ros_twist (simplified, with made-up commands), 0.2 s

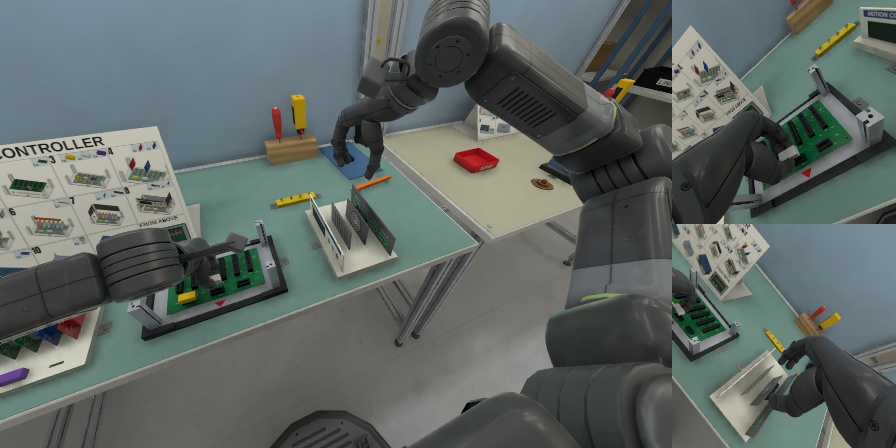R 442 -220 271, 0 0 -100, 94 34 0, 46, tips 15 16 124, 24 77 125, 6 78 125, -10 40 66, -21 40 60. L 446 91 70, 1 -1 -100, -100 0 -1, 11, tips 15 -34 124, 24 -59 125, 6 -60 124, -11 -42 56, -22 -42 51. Base. Camera 99 -33 503, 65 -29 -70, -38 -92 2

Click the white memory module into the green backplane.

right_twist: {linear: {x: 0.001, y: 0.002, z: 0.000}, angular: {x: 0.00, y: 0.00, z: 0.00}}
right_gripper: {position: 0.046}
right_thumb: {thumb_x: 0.000, thumb_y: 0.000, thumb_z: 0.000}
right_index: {index_x: 0.000, index_y: 0.000, index_z: 0.000}
right_middle: {middle_x: 0.000, middle_y: 0.000, middle_z: 0.000}
right_ring: {ring_x: 0.000, ring_y: 0.000, ring_z: 0.000}
right_little: {little_x: 0.000, little_y: 0.000, little_z: 0.000}
left_twist: {linear: {x: 0.002, y: 0.001, z: -0.063}, angular: {x: 0.01, y: 0.01, z: 0.00}}
left_gripper: {position: 0.000}
left_thumb: {thumb_x: 0.000, thumb_y: 0.000, thumb_z: 0.000}
left_index: {index_x: 0.000, index_y: 0.000, index_z: 0.000}
left_middle: {middle_x: 0.000, middle_y: 0.000, middle_z: 0.000}
left_ring: {ring_x: 0.000, ring_y: 0.000, ring_z: 0.000}
left_little: {little_x: 0.000, little_y: 0.000, little_z: 0.000}
cmd_vel: {linear: {x: 0.000, y: 0.000}, angular: {z: 0.00}}
